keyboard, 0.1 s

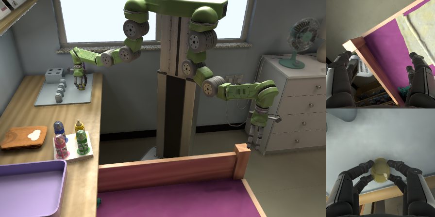R -582 945 1754, 0 100 0, 15 0 99, 28, tips 19 -22 146, 18 22 146, -18 22 146, -18 -22 145. L 456 782 983, 0 100 0, -35 0 -94, 126, tips 18 74 147, 18 -74 147, -18 -74 147, -18 74 147. Base. Camera 977, 2 54 84, 100 -3 0

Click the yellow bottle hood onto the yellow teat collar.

R> d1 r7 x15
